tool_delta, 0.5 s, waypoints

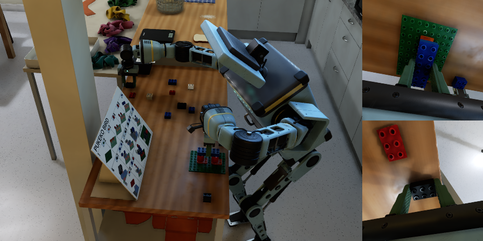R -278 1145 1764, 1 100 2, -100 1 8, 46. L 136 1091 1161, 0 100 0, 9 0 100, 30. Base. Camera 1164, 1 62 78, 100 -1 0

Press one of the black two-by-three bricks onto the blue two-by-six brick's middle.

R499500500500500500491 L500500518500501499470 B500500500
